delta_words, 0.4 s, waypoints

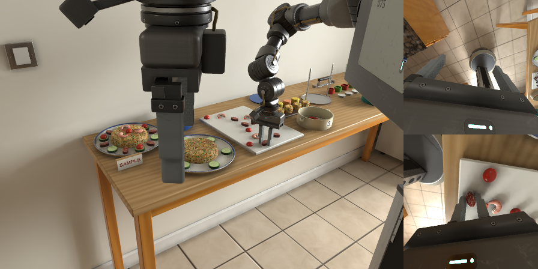R 246 579 1055, 0 100 0, -83 0 56, 23. L -22 163 301, 0 100 0, 5 0 100, 110. Camera 604, 0 46 89, 100 -1 0

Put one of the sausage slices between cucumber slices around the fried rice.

R near 1 tipaway 0 close 5 L right 0
